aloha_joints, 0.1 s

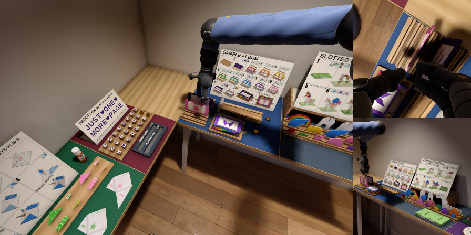R joints 97 22 -110 86 -72 5 147, 853 -75 952, 3 1 -100, 99 13 4, 14, tips 0 -22 177, 15 15 178, -15 15 178. Torso joints 774. Base. Camera 136 3 1587, 65 6 -75, 9 -100 0
[1.690, 0.389, -1.915, 1.509, -1.257, 0.095, 2.562, 0.09, 0.000, -0.022, 0.177, 0.015, 0.015, 0.178, -0.015, 0.015, 0.178, 0.774, 0.000, 0.000, 0.000]

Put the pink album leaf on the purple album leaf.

[1.685, 0.343, -1.927, 1.461, -1.260, 0.120, 2.847, 0.07, 0.000, -0.020, 0.175, 0.015, 0.011, 0.177, -0.015, 0.011, 0.177, 0.775, 0.000, 0.000, 0.000]
